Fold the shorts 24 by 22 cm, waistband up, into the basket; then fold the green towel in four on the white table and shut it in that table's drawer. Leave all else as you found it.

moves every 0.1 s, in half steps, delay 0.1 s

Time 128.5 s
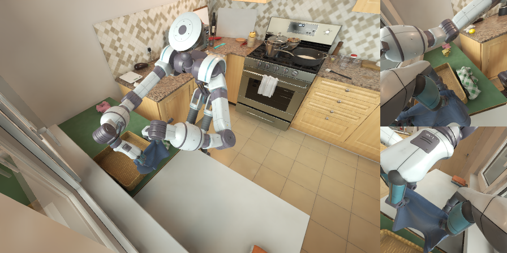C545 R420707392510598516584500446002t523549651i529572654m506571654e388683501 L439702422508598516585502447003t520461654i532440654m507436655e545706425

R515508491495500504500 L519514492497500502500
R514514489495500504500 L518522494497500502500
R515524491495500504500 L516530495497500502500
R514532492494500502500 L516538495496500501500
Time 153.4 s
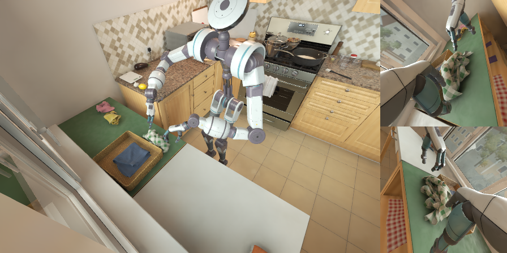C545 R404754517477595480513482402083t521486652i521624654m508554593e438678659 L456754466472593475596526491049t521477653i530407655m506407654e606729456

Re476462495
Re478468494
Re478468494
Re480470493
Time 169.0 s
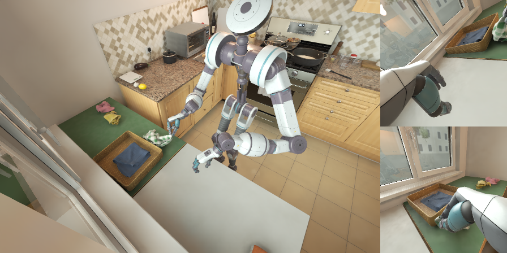C545 R457732465482578440402486512000t520548654i525565655m509556578e512735602 L511744399490599491592513537049t521477653i530407655m506407654e653715422

R500426500507490514500e455488487
R502426501508492512500e458488484
R503426500506492511500e460488481
R501428498505492512500e458488482
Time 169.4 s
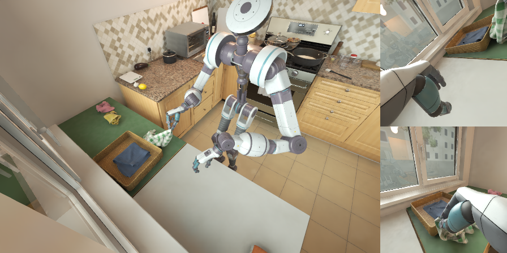C545 R457716466478579442403476505000t520548654i526565655m509556578e504733600 L511744399490599491592513537049t521477653i530407655m506407654e653715422

R501430498507492514500e456488480
R500428500507492514500e454486476
R500426500507490514500e456484475
R501430498506490511500e456482475
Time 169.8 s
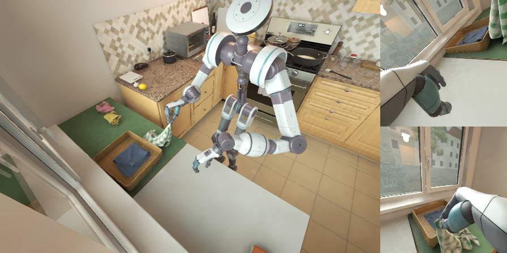C545 R457700466473579444406466498000t520548654i526564655m509556578e495730595 L511744399490599491592513537049t521477653i530407655m506407654e653715422

R501428498506492511500e454480471
R500430497505494512500e454480465
R500454494505494510500
R498480496
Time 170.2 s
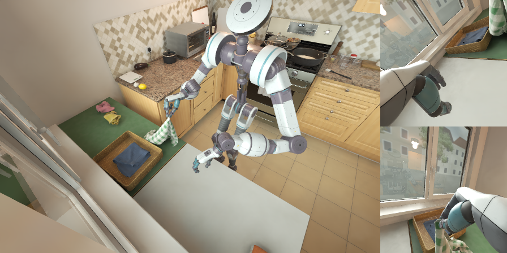C545 R457686465469579446410458491000t520548654i526564655m509556578e485726589 L511744399490599491592513537049t521477653i530407655m506407654e653715422

R500494500500500500500
hold
hold
hold
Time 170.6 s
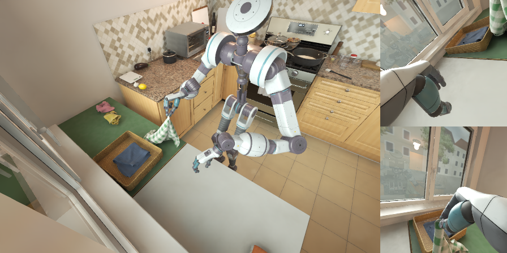C545 R457684465469579447410458490000t520548654i526564655m509556578e483725587 L511744399490599491592513537049t521477653i530407655m506407654e653715422

hold
hold
hold
hold
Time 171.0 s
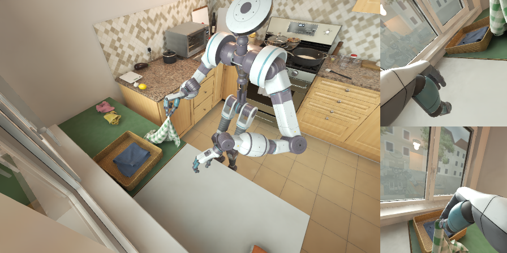C545 R457684465469579447410458490000t520548654i526564655m509556578e483725587 L511744399490599491592513537049t521477653i530407655m506407654e653715422

hold
hold
hold
hold
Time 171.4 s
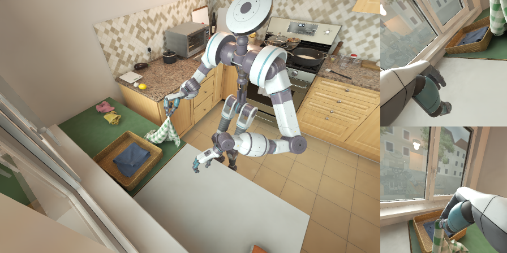C545 R457684465469579447410458490000t520548654i526564655m509556578e483725587 L511744399490599491592513537049t521477653i530407655m506407654e653715422

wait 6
R502482489503496505500
R504464474505494510500
R505454467505492512500
R505456467506492511500e466480454
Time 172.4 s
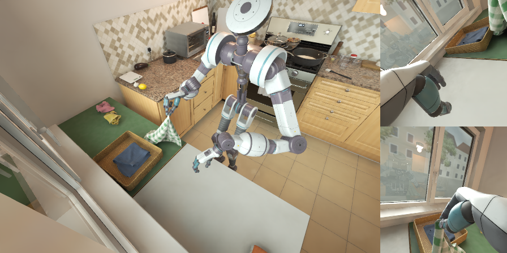C545 R458679462467578447412454486000t520548654i526564655m509556578e481724582 L511744399490599491592513537049t521477653i530407655m506407654e653715422

R505454470506492511500e463476454
R507452471505490512500e465476451
R507454471505490512500e468478451
R505450470504492511500e468476448
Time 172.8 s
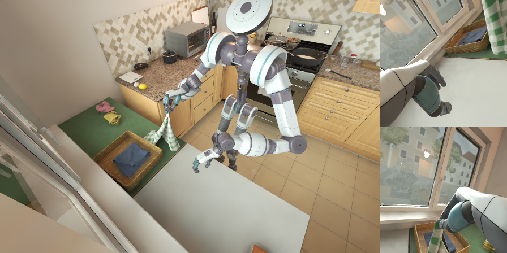C545 R459670455463578449418447479000t520548654i526564655m509556578e473720572 L511744399490599491592513537049t521477653i530407655m506407654e653715422

R505448467505492510500e469470447
R505452467506492511500e472470449
R506448468504492511500t503516495e472468449
R506448468503490508500
